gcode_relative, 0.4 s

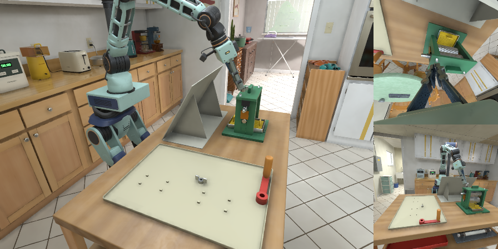R 660 -2 239, 40 23 -89, -50 87 0, 4. Base. Camera 824 -870 487, -38 81 -44, 91 41 -3

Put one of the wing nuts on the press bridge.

G91 G1 X-6.4 Y2.6 Z-3.2 A0.0 B0.0 C0.0 S0.0
